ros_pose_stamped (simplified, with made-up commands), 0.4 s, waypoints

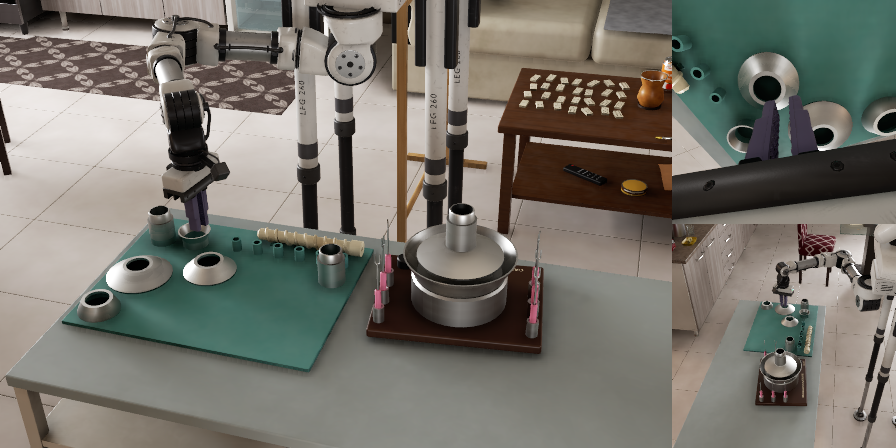R 690 -155 143, 0 1 -100, 98 -19 -1, 12. Base. Camera 1972 572 1024, -80 -29 -53, -32 95 -4
pose: {position: {x: 0.6901, y: -0.1548, z: 0.1427}, orientation: {x: -0.773, y: -0.635, z: -0.002, w: 0.006}}
gripper: {position: 0.0121}
base: {forward: 0.0000, left: 0.0000, turn_left: 0.000}

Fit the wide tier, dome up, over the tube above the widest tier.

pose: {position: {x: 0.7050, y: -0.2717, z: 0.1006}, orientation: {x: -0.773, y: -0.634, z: -0.002, w: 0.003}}
base: {forward: 0.0001, left: 0.0000, turn_left: 0.000}
